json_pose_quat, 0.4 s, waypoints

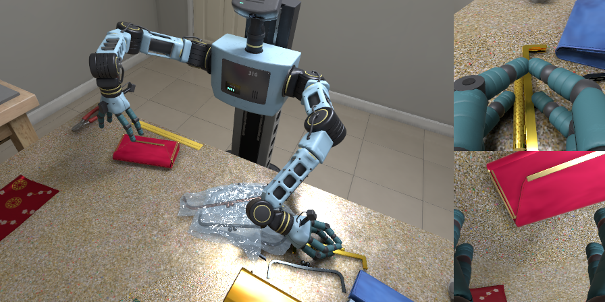R 529 -248 123, 0 0 -100, 0 100 0, 112, tips 19 -66 131, 19 66 131, -19 66 131, -19 -66 131. L 543 477 28, -19 93 -31, 98 20 0, 0, tips 19 5 131, 19 -7 132, -19 -22 132, -19 10 131. Camera 1048 374 738, -67 -30 -68, -46 89 5
{"right": {"position": [0.529, -0.248, 0.123], "rotation": [0.001, 0.000, -1.000, 0.000], "gripper": 0.112, "thumb": [0.019, -0.066, 0.131], "index": [0.019, 0.066, 0.131], "middle": [-0.019, 0.066, 0.131], "ring": [-0.019, -0.066, 0.131]}, "left": {"position": [0.543, 0.477, 0.028], "rotation": [0.457, -0.510, -0.626, -0.372], "gripper": 0.000, "thumb": [0.019, 0.005, 0.131], "index": [0.019, -0.007, 0.132], "middle": [-0.019, -0.022, 0.132], "ring": [-0.019, 0.010, 0.131]}}

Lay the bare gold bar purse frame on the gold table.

{"right": {"position": [0.528, -0.248, 0.124], "rotation": [0.000, 0.000, -1.000, 0.000]}, "left": {"position": [0.544, 0.477, 0.053], "rotation": [0.456, -0.509, -0.627, -0.374], "thumb": [0.019, 0.001, 0.130], "index": [0.019, 0.000, 0.129], "middle": [-0.019, -0.012, 0.130], "ring": [-0.019, 0.003, 0.129]}}
